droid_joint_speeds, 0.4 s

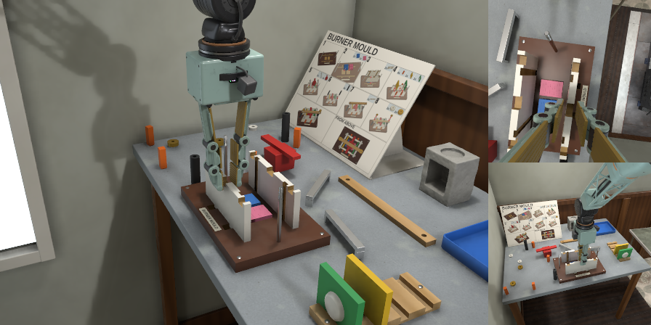R joints -4 48 87 -1 45 94, 902 55 115, 0 -1 -100, -100 -1 0, 26. Torso joints 123. Base. Camera 580 -729 571, 37 81 -45, 91 -41 0

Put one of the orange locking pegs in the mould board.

[-0.08, -0.02, -0.26, 0.02, 0.28, -0.35, 0.79, 0.000, 0.000, 0.000, 0.000]
